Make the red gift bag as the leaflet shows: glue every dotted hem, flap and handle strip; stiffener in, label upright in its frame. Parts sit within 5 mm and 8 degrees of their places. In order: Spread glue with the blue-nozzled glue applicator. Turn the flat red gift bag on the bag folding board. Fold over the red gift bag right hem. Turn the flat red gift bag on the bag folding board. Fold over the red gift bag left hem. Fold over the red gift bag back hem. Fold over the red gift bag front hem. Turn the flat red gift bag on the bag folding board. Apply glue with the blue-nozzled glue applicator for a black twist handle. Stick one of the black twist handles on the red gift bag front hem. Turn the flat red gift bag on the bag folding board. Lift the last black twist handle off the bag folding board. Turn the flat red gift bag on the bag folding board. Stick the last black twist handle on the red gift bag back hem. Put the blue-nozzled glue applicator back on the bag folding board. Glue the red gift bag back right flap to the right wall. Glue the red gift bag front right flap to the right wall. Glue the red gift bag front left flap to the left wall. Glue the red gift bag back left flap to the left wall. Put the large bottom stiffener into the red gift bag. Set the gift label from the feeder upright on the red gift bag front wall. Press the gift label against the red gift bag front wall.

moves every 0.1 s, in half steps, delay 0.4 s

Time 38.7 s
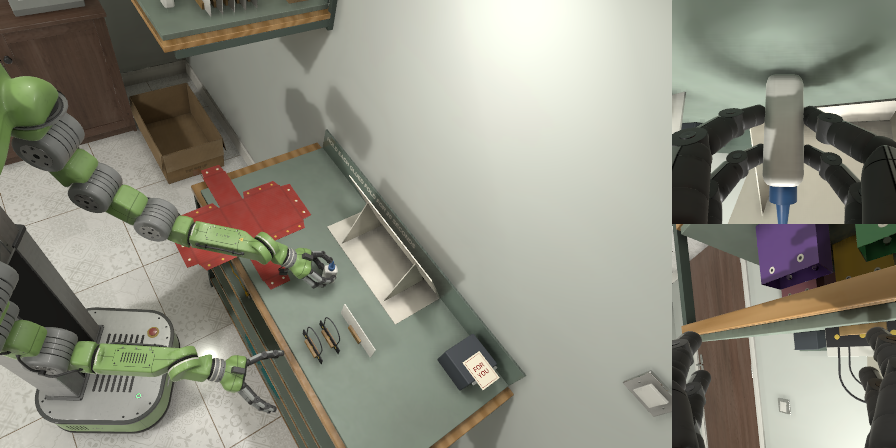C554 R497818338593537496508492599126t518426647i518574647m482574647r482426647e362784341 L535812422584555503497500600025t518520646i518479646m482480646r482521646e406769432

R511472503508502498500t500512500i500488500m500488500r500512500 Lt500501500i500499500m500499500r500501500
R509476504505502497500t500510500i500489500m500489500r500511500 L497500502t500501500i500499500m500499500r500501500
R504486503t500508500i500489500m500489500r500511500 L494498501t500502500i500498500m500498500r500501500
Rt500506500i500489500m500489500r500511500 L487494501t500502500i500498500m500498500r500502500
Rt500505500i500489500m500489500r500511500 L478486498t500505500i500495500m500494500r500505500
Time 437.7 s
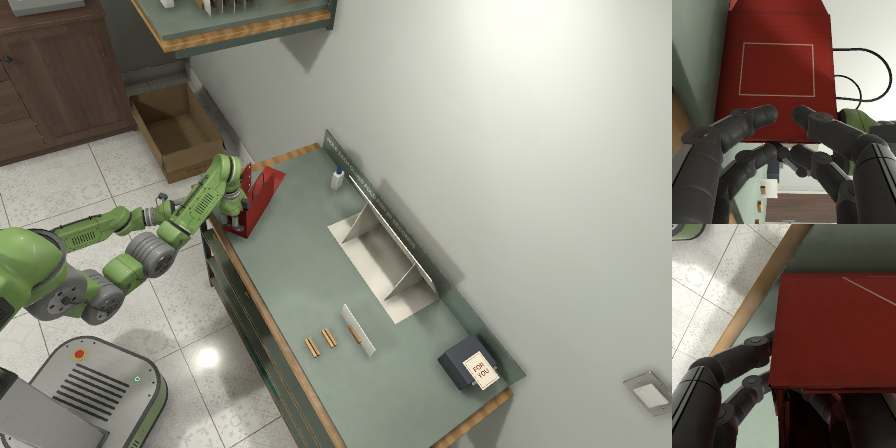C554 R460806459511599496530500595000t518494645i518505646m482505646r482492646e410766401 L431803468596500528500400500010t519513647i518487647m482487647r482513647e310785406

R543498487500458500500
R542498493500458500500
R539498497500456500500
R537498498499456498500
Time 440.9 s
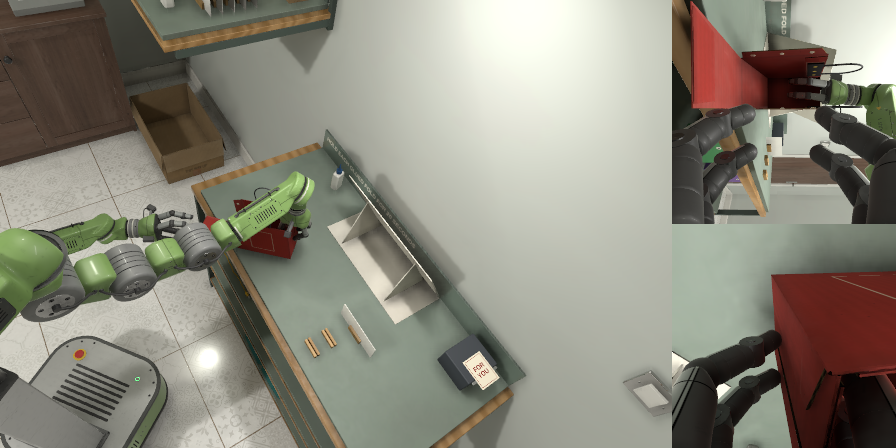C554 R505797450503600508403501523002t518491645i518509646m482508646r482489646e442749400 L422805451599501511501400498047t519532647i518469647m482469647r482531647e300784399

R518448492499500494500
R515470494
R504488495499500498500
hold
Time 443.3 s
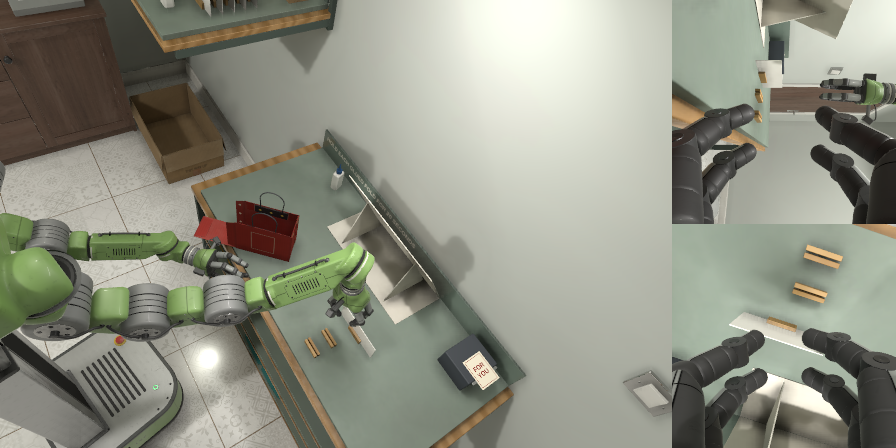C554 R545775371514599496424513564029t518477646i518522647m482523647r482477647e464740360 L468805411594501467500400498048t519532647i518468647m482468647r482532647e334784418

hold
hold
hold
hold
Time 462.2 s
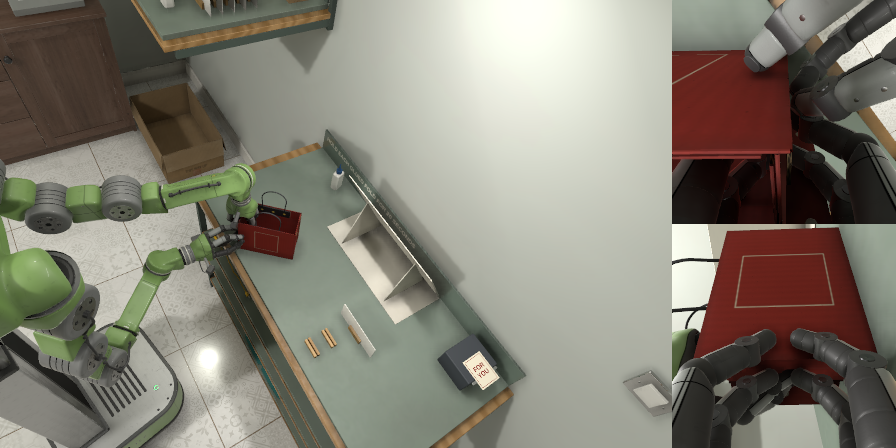C554 R460805447586500551500600500011t519487647i518513647m482513646r482487647e387804341 L464805461503599512402501521000t519506645i518495647m482496646r482507646e388750433

hold
hold
hold
hold
hold
hold
Rr500500501
hold
hold
Ri500501500
hold
hold
hold
Rr500499500
hold
hold
hold
hold
Rr500499501
hold
hold
hold
hold
hold
hold
hold
Ri500500501 Li500533477r500471483
hold
Rr500498501
hold
hold
hold
Ri500501500
hold
hold
Ri500501500
hold
hold
hold
hold
hold
Lt500483491i500534477r500471482
hold
hold
hold
hold
hold
hold
hold
hold
Ri500501501
hold
hold
hold
hold
hold
hold
hold
hold
hold
Ri500502500
hold
hold
hold
hold
hold
hold
Ri500501501
hold
hold
hold
hold
hold
hold
hold
Ri500501500
hold
hold
hold
Ri500500501
hold
Li500534476
hold
hold
Ri500501500
Rr500499500
hold
hold
hold
hold
hold
hold
Rr500499501
hold
hold
hold
hold
hold
hold
hold
hold
hold
Rr500499501
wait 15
Ri500500501
hold
hold
hold
hold
hold
Ri500501500
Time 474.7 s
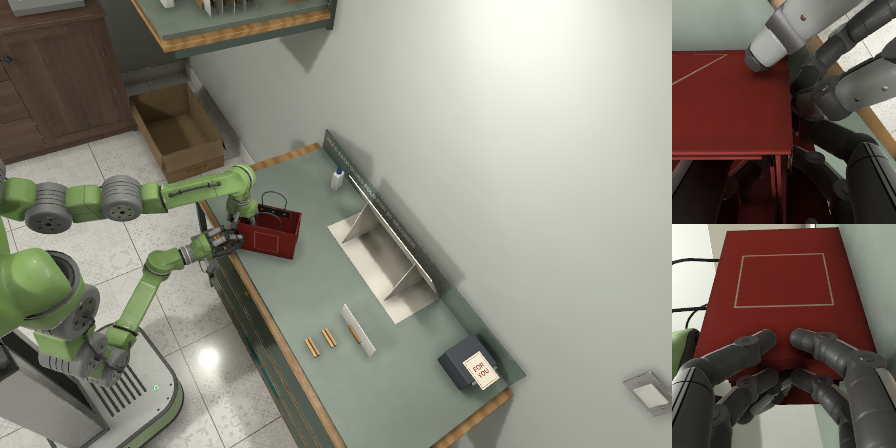C554 R460806447586500551500600500010t519487647i518513647m482513646r482487647e386804340 L464805461503599512402501521000t519506646i518495646m482496646r482507646e388750433

hold
Rr500499500
hold
hold
Li500535475m500530480
hold
Ri500501500
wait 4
Rm500500501
hold
hold
Rr500500501
hold
hold
R496498497
R490498494
R480496488i500499500
R472494483
R463490479r500500499
R461486478
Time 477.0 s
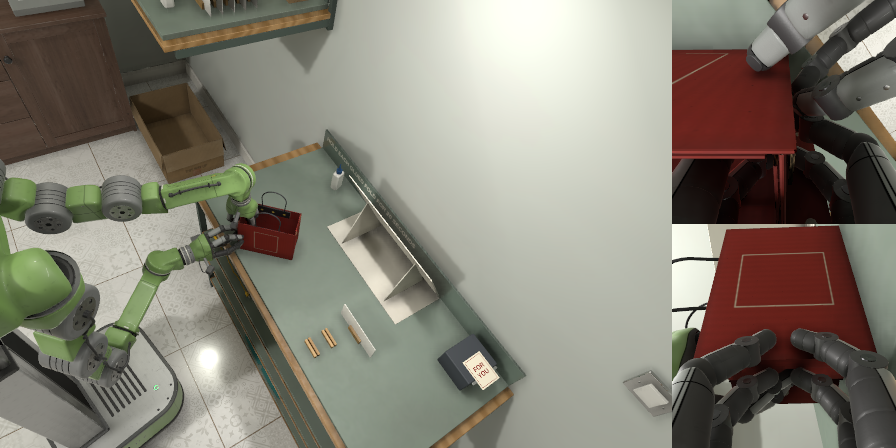C554 R460805447586500551500600500011t519487647i518513646m482513647r482487647e386804340 L464805461503599512402501521000t519506646i518495646m482496646r482507646e388750433

R473490485
hold
hold
hold
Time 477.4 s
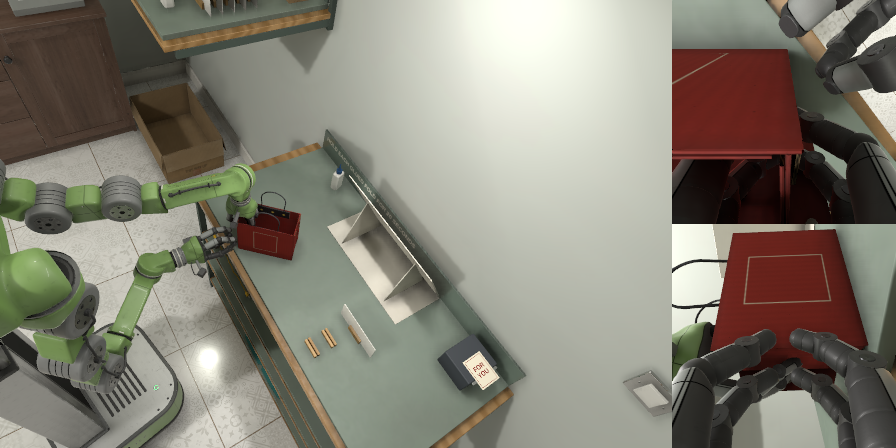C554 R454804443586500551500600500010t519487647i518513646m482513647r482487647e386804336 L464805461503599512402500521000t519506646i518495646m482496646r482507646e388750433

hold
Lt500487494i500527483m500524487r500477488
Lt500495498i500510495m500509496r500492496
Lt500501500i500499500m500499500r500501500
Lt500501500i500499500r500501500
Lt500502500i500499500m500499500r500501500
Lt500502500i500499500m500498500r500502500
Lt500506500i500493500m500493500r500505500
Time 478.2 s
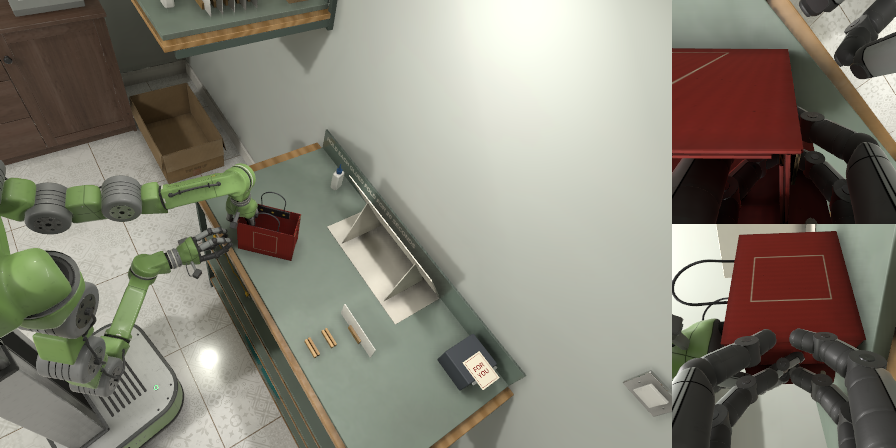C554 R452803442586500551500600500010t519487647i518513646m482513647r482487646e386804334 L464805461503599512402500521000t519507646i518495646m482495647r482508646e388750433

Lt500510500i500487499m500487499r500510500
Lt500507500i500490500m500489500r500508500
Lt500504500
hold
hold
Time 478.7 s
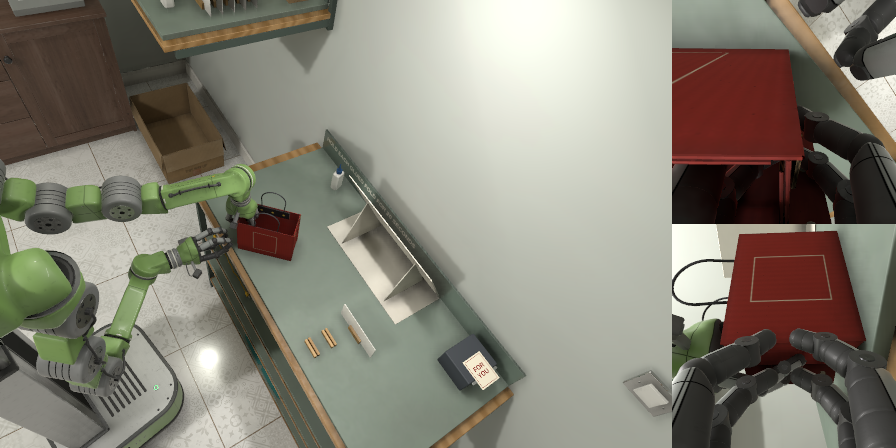C554 R452803442586500551500600500010t519487647i518513646m482513647r482487646e386804334 L464806461503599512402500521004t519511646i518491647m482492647r482511646e387750433

hold
L496498500
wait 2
L495498498
L494500494494498501500
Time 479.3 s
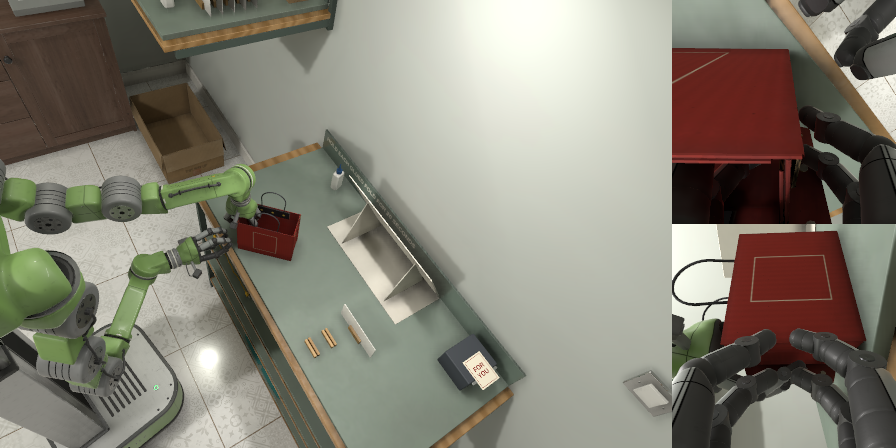C554 R452803442586500551500600500010t519487647i518513646m482513647r482487646e386804334 L464806461503599512402500521021t519519646i518482647m482481647r482519646e387750433

L494500490486498503500
L492498486477496504500
L492498482472494504500
L493498483475496505500
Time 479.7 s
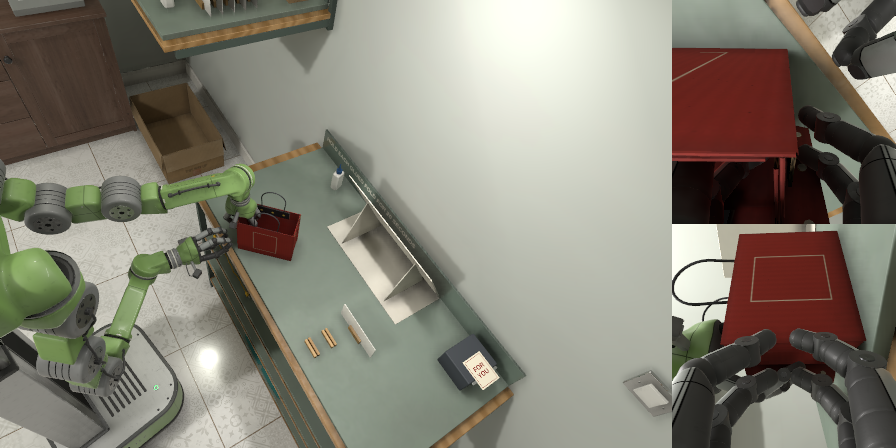C554 R452803442586500551500600500010t519487647i518513646m482513647r482487646e386804334 L463806461503599512402500521021t519519646i518482647m482481647r482519646e387750433

Re501498502 L497496486481496503500e511488517
L498496492489498501500
hold
hold
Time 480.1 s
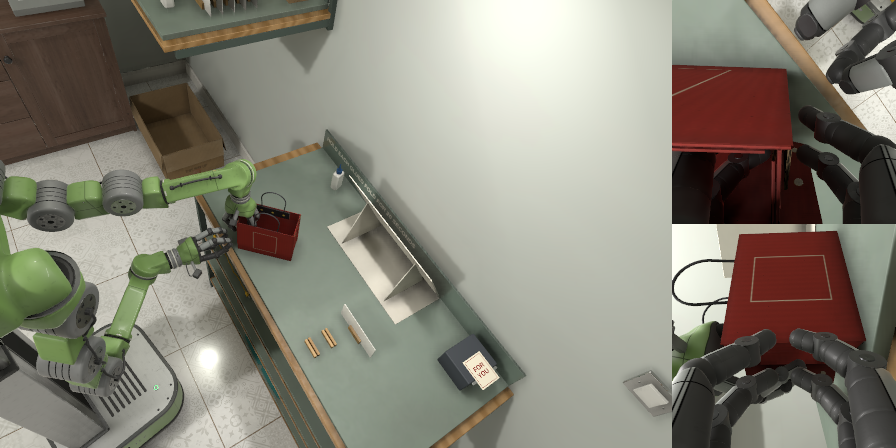C554 R452803442586500551500600500010t519487647i518513646m482513647r482487646e386804334 L462806457500600497402500518021t519519646i518482647m482481647r482519646e388746436

hold
R482492508492508498500 Lt500495500i500505500m500505500r500496500
R463484516486514496500 L499498498
R459482521481520495500 Lt500495500i500505500m500505500r500496500
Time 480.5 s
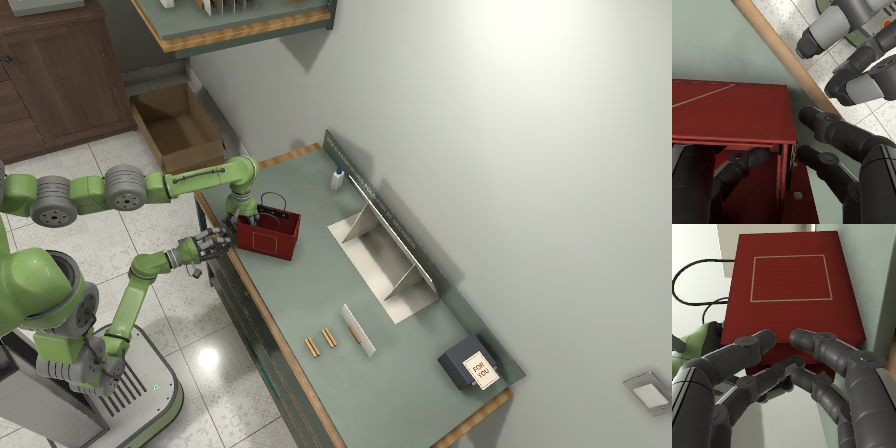C554 R452803442586500551500600500010t519487647i518513646m482513647r482487646e386803334 L462806455498599488401500517021t519519646i518482647m482481647r482519646e390744438

R462484519477522496500 Lt500495500i500505500m500505500r500496500
R464484518480518497500 Lt500495500i500505500m500505500r500496500
R468486513487512498500 Lt500495500i500505500m500505500r500496500
R481490506495506498500 Lt500495500i500505500m500506500r500496500
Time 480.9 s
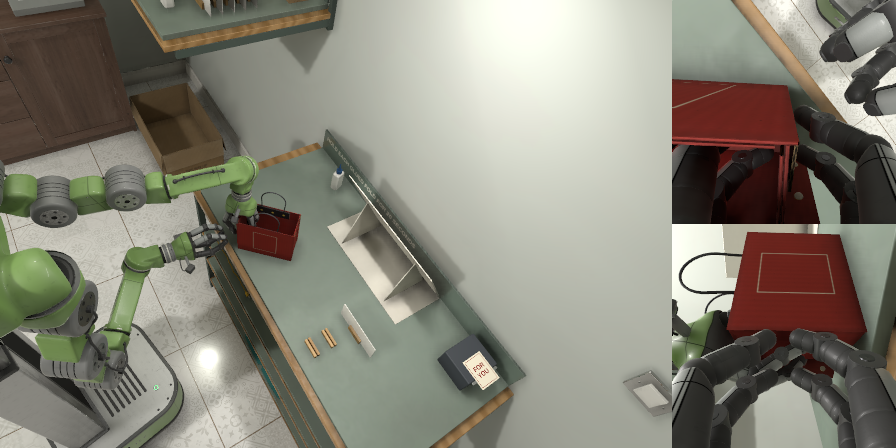C554 R447802444589501545502600493010t519487647i518513646m482513647r482487646e387803337 L462806455498599488401500517013t519514646i518485647m482485647r482516646e390744438

Lt500495500i500505500m500506500r500496500
Lt500500499i500501499m500500499r500495500
Lt500501499r500495500
Lt500498499i500503499m500502499r500500499
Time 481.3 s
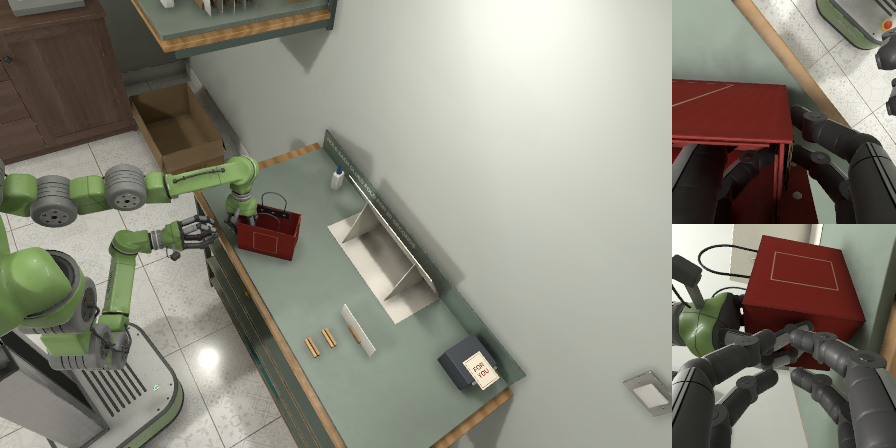C554 R440799447594504534502598481010t519487647i518513646m482513647r482487646e387803349 L462806455498599488401500517002t519509647i518491647m482490647r482512646e390744438

L497498499500498500500t500489496i500515494m500515494r500490495
L498498492500492500500t500481491i500526487m500526487r500479488
L498498485500482500500t500476487i500533480m500531481r500471482
L500498479500472500500i500532480
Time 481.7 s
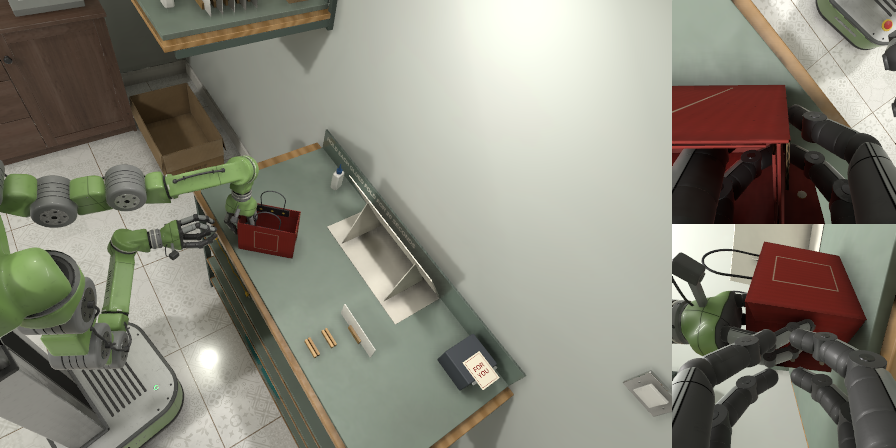C554 R440799447594504533502598481010t519487647i518513646m482513647r482487646e387803349 L462806455498599488401500517002t519509647i518491647m482491646r482507647e390744438

Re501498502 L502500474500466500500e496514489
L506500469500462500500e495518487
L508498468500460500500e497514486
L510498469500458500500
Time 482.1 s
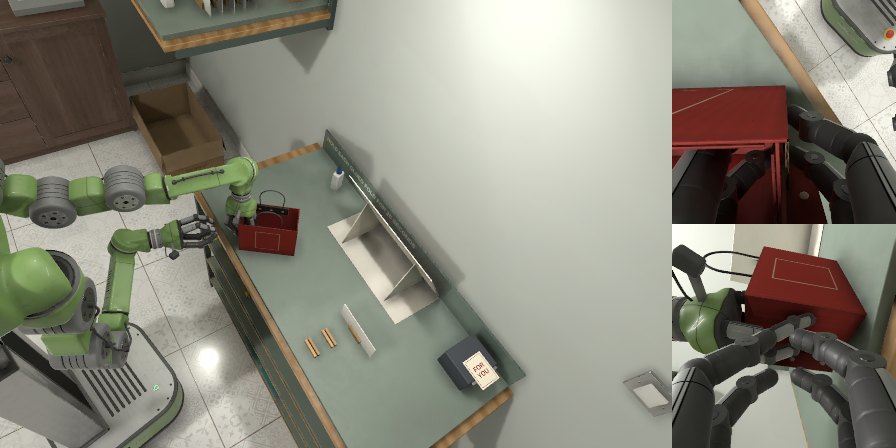C554 R440799447594504533502598481010t519487647i518513646m482513647r482487646e387803349 L462806453499599488400500507000t519506646i518493647m482495646r482506645e389744438

L513498470500456500500
L516498471500456500500
L516500471500458500500
L518498471499460498500
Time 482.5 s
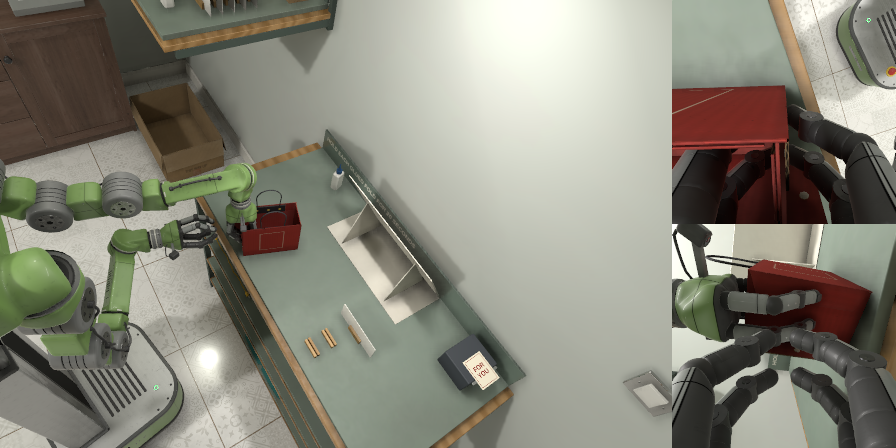C554 R440799447594504533502598481010t519487647i518513646m482513647r482487646e387803349 L464806447503599488402500479000t519506646i518493647m482495646r482506645e388747434

L519498476499460498500
Re501498502 L520498478500462500500e511500487
L517498481502466499500e510504490
L515498485502472499500e508500493
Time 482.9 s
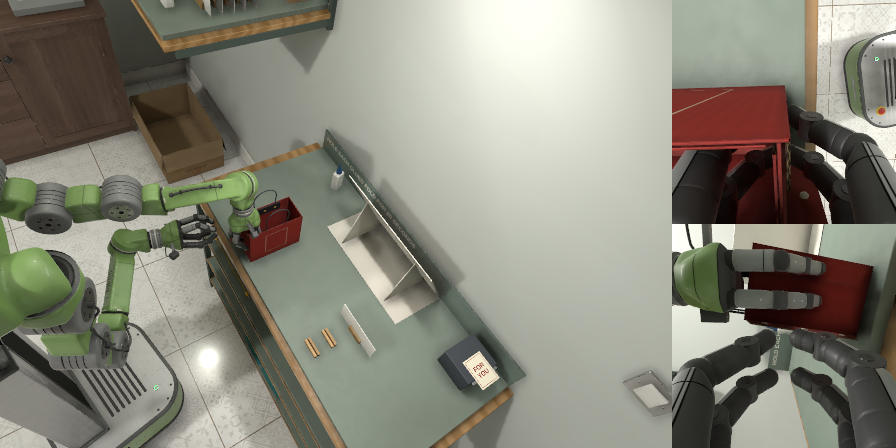C554 R440799447594504533502598481010t519487647i518513646m482513647r482487646e387803349 L468806441506599489414500449000t519506646i518493646m482495646r482506645e389746431

L512498489500480500500e509494495
L505498493500490500500
hold
hold
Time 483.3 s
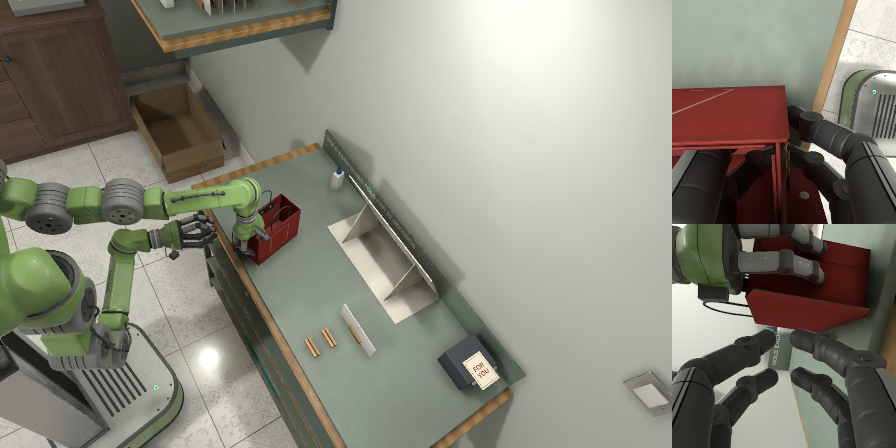C554 R440799447594504533502598481010t519487647i518513646m482513647r482487646e387803349 L473806437509599492431500428000t519506646i518493647m482495646r482506645e391746428

hold
R497516504510508501500e497486520 L498500501
R499530507520516503500 L498504501
R510530510525520500500
R524526510525520500500 L496506500
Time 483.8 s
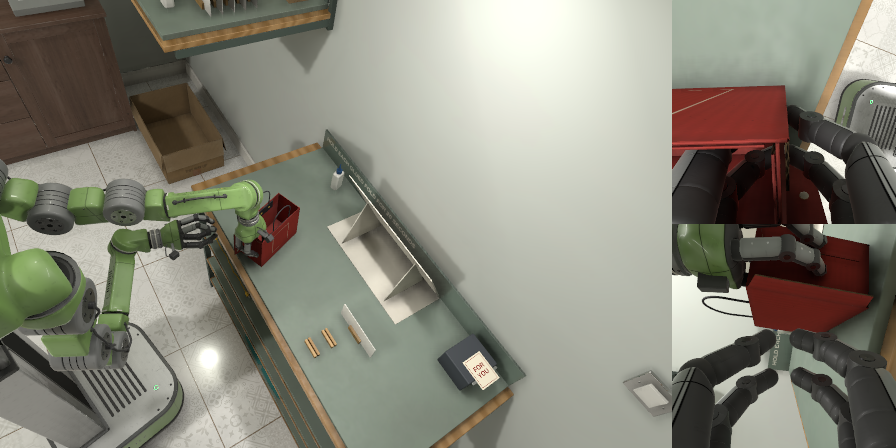C554 R440799447594504534502598481010t519487647i518513646m482513647r482487646e387804349 L474806436509599492436500423000t519506646i518493647m482495646r482506645e392745427

R543514504516512500500
R556504494505504502500
R551500485
R537498484
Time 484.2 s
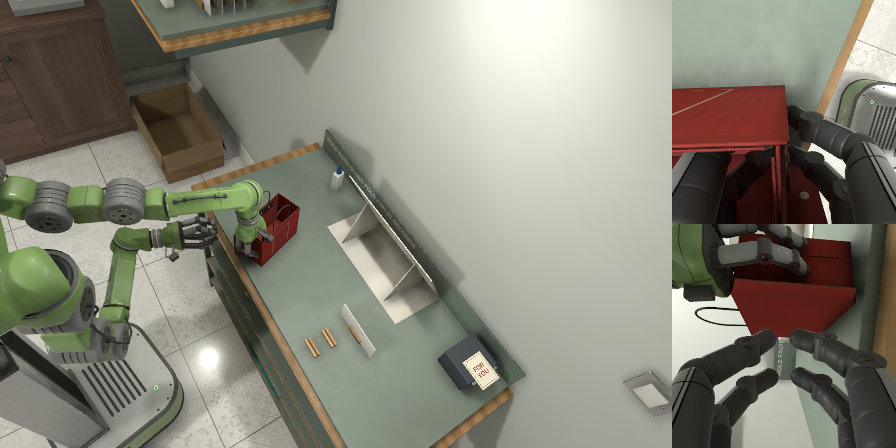C554 R441803448597501525501600493010t519487647i518513646m482513647r482487646e386802356 L474806436510599492436500423000t519506646i518493646m482495646r482506645e392744427

R524498486 L497506499500498500500
R518498488
R517498489
R519500489
